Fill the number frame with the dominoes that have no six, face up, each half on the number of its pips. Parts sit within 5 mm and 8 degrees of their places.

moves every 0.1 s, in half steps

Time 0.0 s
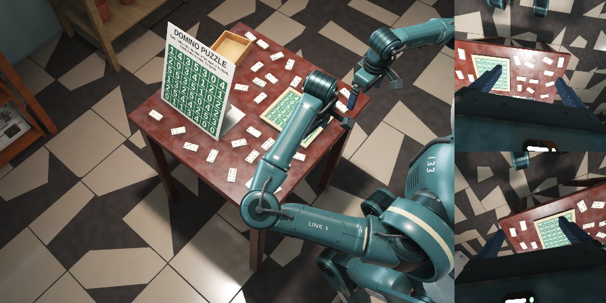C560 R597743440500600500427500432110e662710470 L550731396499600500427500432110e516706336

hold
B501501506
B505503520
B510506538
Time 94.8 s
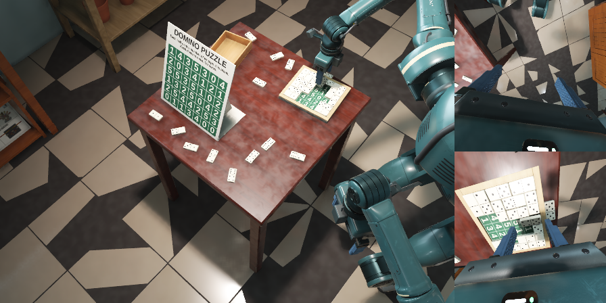C560 R578775487500600500558500581058e642693514 L566731333499600500520500402110e599706273

R500506500508500510500
R502512500517500522500
R504514501522502530500
R502514500522502532500e526492496
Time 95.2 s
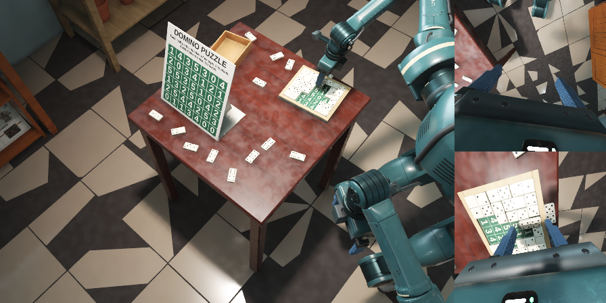C560 R578777487487599511559499581058e645691513 L566731333499600500520500402110e599706273

R502514498520500529500
R500512498517500524500
R498512500511500517500
R496514501
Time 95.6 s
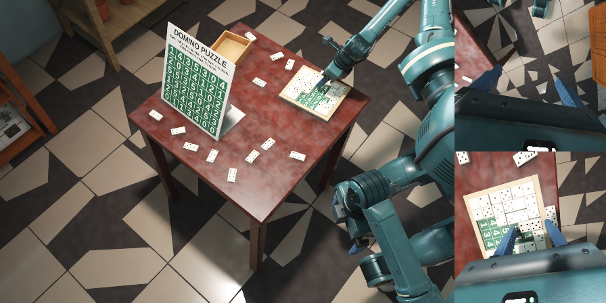C560 R578779487470593522559500581058e647691513 L566731333499600500520500402110e599706273

R495514503502500502500
R497512503502500500482
hold
R500502502500500500500
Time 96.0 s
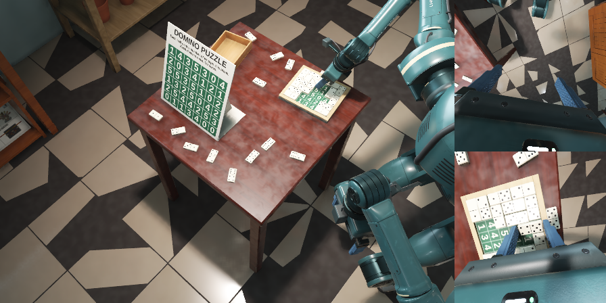C560 R578782488469592523559500580048e646692513 L566731333499600500520500402110e599706273

hold
R500498500
R500486500
R500476502497500497490
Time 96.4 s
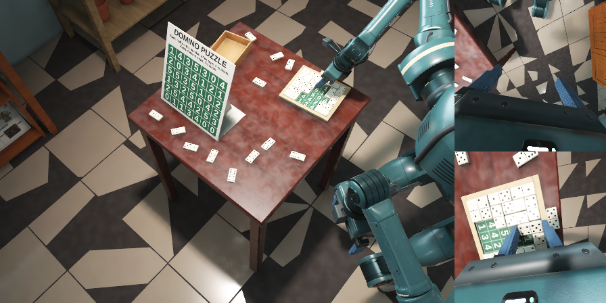C560 R578781488469592523559500581047e646691513 L566731333499600500520500402110e599706273

R500480502486500480500
R500488502473502463500e485506503
R498492500467500454500e469522509
R498492498470498458500e469526511
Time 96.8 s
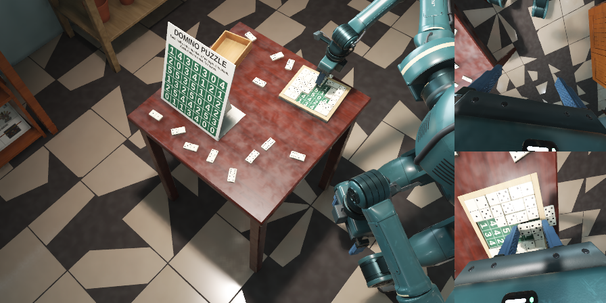C560 R578777488490599508560499580047e645692513 L566731333499600500520500402110e599707273

R499494496483498478500e476516505
R499500496494498492500
R500508498
R498512500
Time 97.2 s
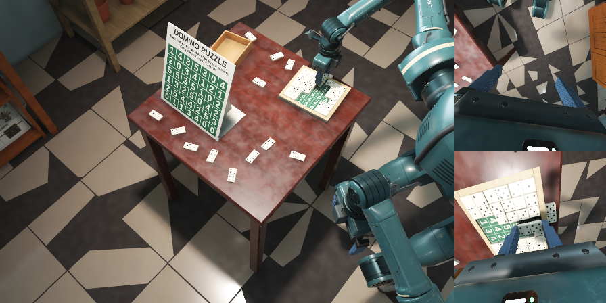C560 R577777487500600500558500581047e641694514 L566731333499600500520500402110e599707273

R500510500
hold
hold
hold
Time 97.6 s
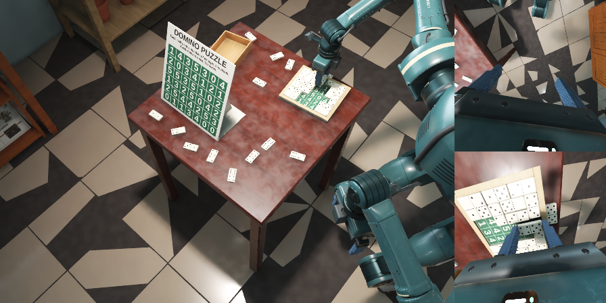C560 R577778487500600500558500581047e641695514 L566731333499600500520500402110e599707273

R500506498
R501514496
R502520498
R502520500
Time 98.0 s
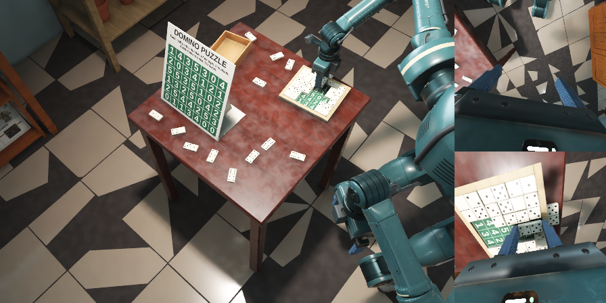C560 R578782487500600500558500581047e640695514 L566731333499600500520500402110e599707273

R499514504
R499506506
R499502506
R499500504500500500515
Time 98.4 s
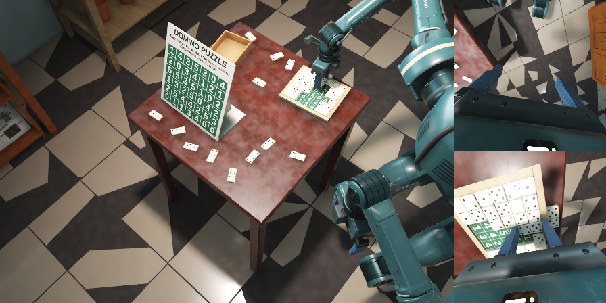C560 R578783488500600500558500581047e639695515 L566731333499600500520500402110e599707273

R500500502500500500511
hold
hold
R498498500
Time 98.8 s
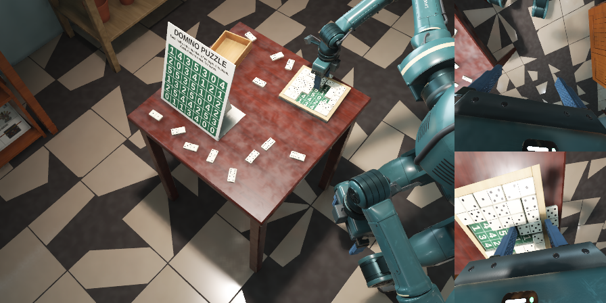C560 R578783488501600500558500581058e639695515 L566731333499600500520500402110e599707273

R498488500
R500478502500496500500
R503478507500474500500
R510484512500448500540
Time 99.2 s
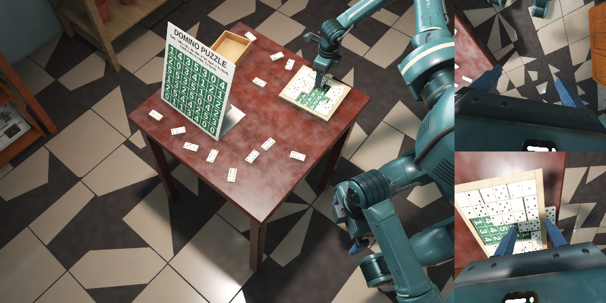C560 R578779489501600500547500588058e641694514 L566731333499600500520500402110e599707273

R515488516500422500540
R518492520500406500540e528492496
R519494523500396500540
R519496525500394500533
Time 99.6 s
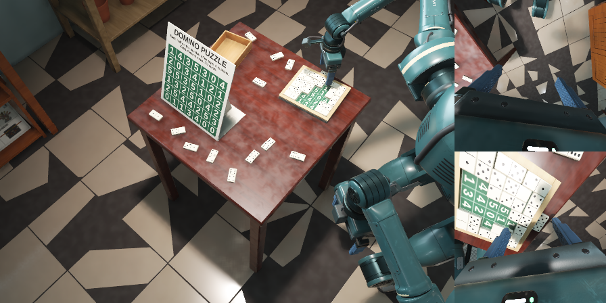C560 R582777493500600500481500598091e646692513 L566731333499600500520500402110e599706273

R521500523500394500500
R519502523500398500500e522492493
R516506518500416500500
R510508512500438500500
